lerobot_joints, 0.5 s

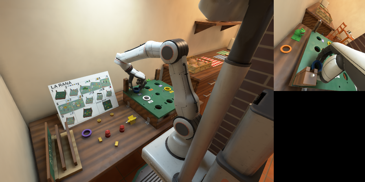R joints -3 20 96 -64 95 91, 587 -103 146, -1 0 -100, -26 -97 0, 50, tips 22 28 177, 34 99 178, 9 100 178, -14 61 79, -31 59 72. Torso joints 386. Base. Camera -142 527 705, 64 -56 -52, -63 -77 5
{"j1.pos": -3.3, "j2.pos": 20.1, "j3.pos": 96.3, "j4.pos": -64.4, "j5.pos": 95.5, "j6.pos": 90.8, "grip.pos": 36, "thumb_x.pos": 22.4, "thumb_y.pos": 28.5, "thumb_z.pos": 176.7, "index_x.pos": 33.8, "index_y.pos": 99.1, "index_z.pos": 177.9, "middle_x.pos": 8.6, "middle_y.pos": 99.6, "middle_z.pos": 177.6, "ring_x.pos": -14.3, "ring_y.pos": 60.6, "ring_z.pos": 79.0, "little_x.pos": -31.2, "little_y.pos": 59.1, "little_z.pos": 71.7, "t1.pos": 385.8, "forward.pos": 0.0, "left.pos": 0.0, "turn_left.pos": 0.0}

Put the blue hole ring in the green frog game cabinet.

{"j1.pos": -3.5, "j2.pos": 21.0, "j3.pos": 96.9, "j4.pos": -64.5, "j5.pos": 94.5, "j6.pos": 92.2, "grip.pos": 26, "thumb_x.pos": 23.0, "thumb_y.pos": 53.9, "thumb_z.pos": 171.1, "index_x.pos": 32.6, "index_y.pos": 88.7, "index_z.pos": 175.4, "middle_x.pos": 8.2, "middle_y.pos": 86.0, "middle_z.pos": 173.0, "ring_x.pos": -14.9, "ring_y.pos": 60.3, "ring_z.pos": 79.4, "little_x.pos": -30.5, "little_y.pos": 59.0, "little_z.pos": 71.7, "t1.pos": 385.8, "forward.pos": 0.2, "left.pos": 0.0, "turn_left.pos": 0.0}
